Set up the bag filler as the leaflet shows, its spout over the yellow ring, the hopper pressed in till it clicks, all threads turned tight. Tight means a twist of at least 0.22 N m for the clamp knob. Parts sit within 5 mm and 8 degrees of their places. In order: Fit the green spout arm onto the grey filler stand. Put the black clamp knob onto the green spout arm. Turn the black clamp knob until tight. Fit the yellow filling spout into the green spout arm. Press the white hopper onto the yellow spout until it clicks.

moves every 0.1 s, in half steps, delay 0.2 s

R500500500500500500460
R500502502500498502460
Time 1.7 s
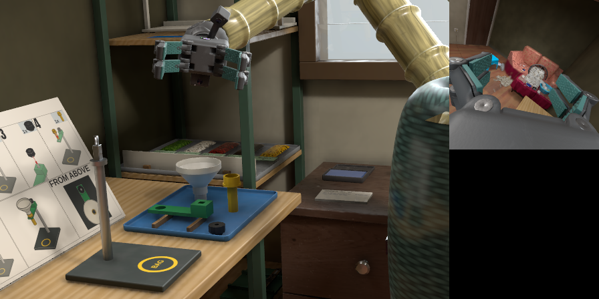C514 R487532509498507400402482501112e574496645

R499504504501496504460
R498508511502492510460
R499514516503488516480
R499518525504484520500
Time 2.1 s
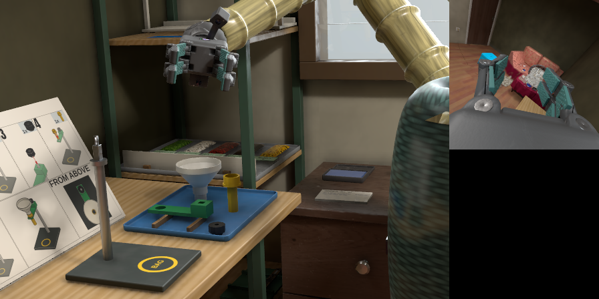C514 R487533511501508400402478497056e573497646

R495522529505480524500
R496526531505476527500
R496526533508474529500
R496526533510476529500
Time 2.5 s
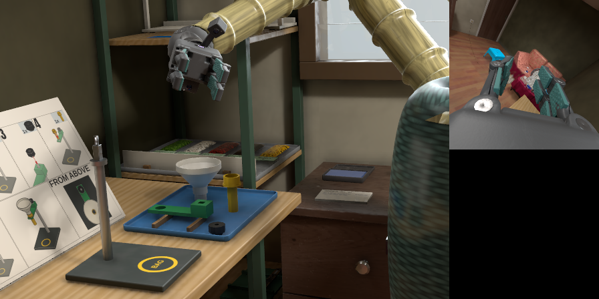C514 R487538517514512402409461482051e570500647

R496526533509476527500
R496526533511476526500
R494528534511476526500
R496528533513476526500
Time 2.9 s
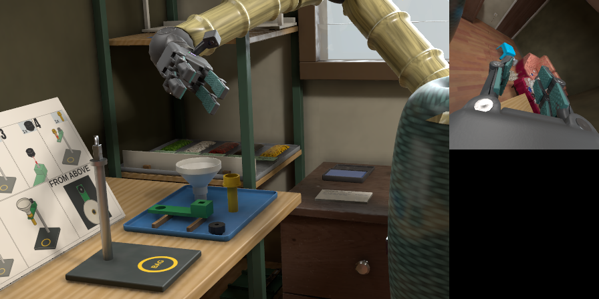C514 R486544524526522406422447466051e567502647

R496528533515474526500
R496526533515474524500
R496526533515474524500
R496526533517474523500
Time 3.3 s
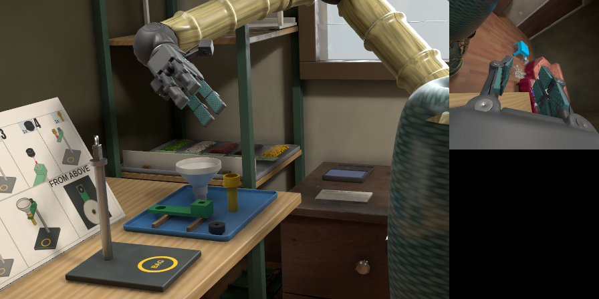C514 R485551533539539416445437445051e562502644

R496526533516474521500
R496526533518474521500
R496526533518474521500
R496526533518472519500
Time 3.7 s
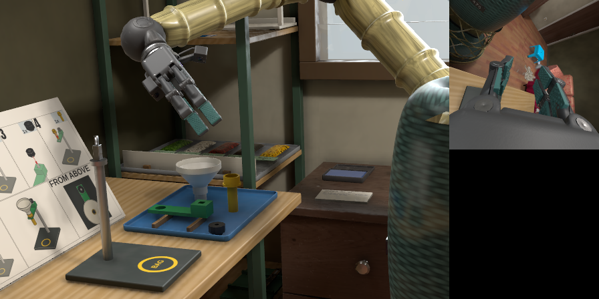C514 R484557541546556431468438429051e560500640

R496526533519472517500
R496528533519472517500
R496526533519470517500
R497526535519470515500
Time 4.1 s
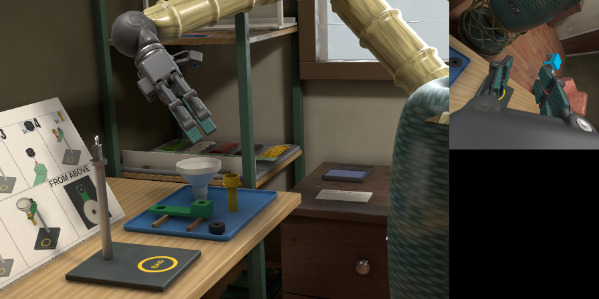C514 R483562548550569447489444418051e558499637

R496526533519470513500
R496526531519468513500
R496524531519468513500
R496524533518468511500e491496483
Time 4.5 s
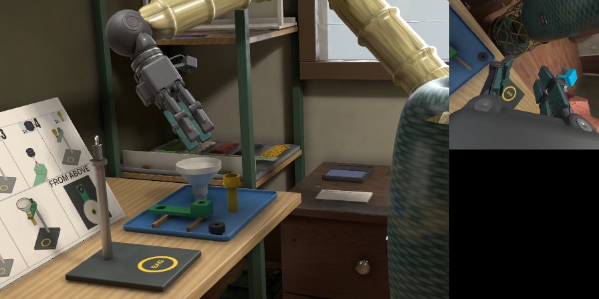C514 R482569557551581472518458411051e555496632

R496524533518468511500e489496486
R496524531518468511500e491494485
R495524529518466509500e493494485
R496524531516466509500e493496487
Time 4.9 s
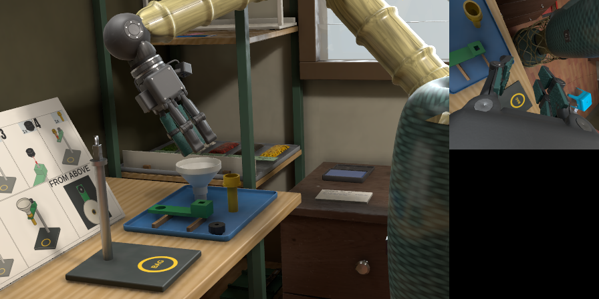C514 R481574564548587496542472414051e553495629

R494522532516466507500e496496491
R496522531516466507500e497496493
R495522529516466507500e499498496
R496522531514464508500e502498498
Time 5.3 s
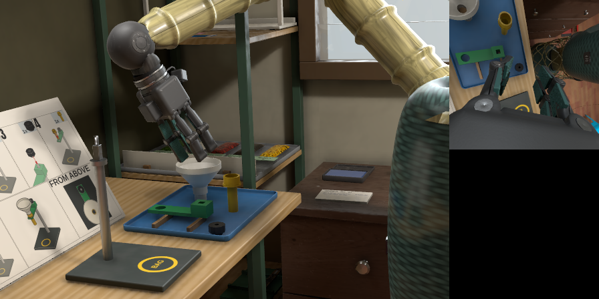C514 R480579572542589518565485425051e552495627

R496522531511464506500e504498499
R496528531511466506500e503500504
R496536533511466506500e502504510
R498548533509470504500e499510515
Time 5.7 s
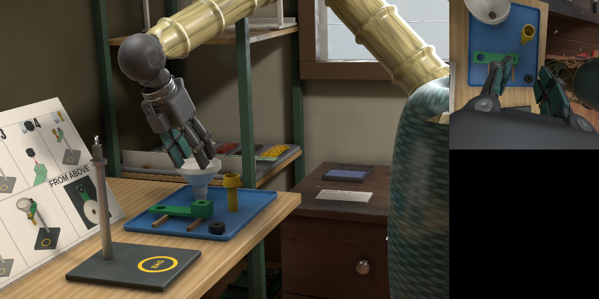C514 R479585579530588536583495445051e552495627

R502558530507478503500e495516515
R504552522505488503500e494516513
R505534513502496502500e496512509
R503516506e497506505
